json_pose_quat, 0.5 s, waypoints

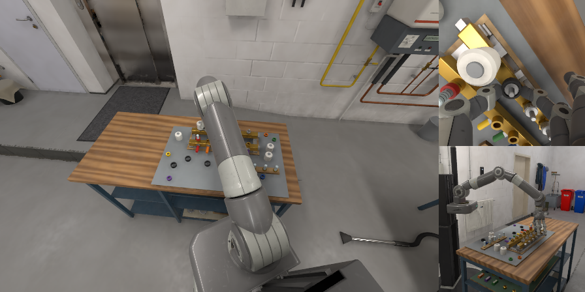R 748 -115 98, 0 -1 -100, 36 -93 1, 27, tips 0 -27 175, 30 95 176, 0 23 177, -30 95 176. Base. Head -22 51. Camera 10 127 861, 59 -24 -77, -38 -92 0
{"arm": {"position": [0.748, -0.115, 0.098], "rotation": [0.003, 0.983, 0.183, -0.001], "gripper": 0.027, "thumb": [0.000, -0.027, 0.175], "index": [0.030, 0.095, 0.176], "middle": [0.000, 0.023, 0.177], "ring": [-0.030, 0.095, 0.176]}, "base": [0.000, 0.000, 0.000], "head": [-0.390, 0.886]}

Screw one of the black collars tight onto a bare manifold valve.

{"arm": {"rotation": [0.003, 0.984, 0.179, 0.002], "gripper": 0.034, "thumb": [0.000, -0.031, 0.175], "index": [0.030, 0.096, 0.176], "middle": [0.000, 0.027, 0.178]}}
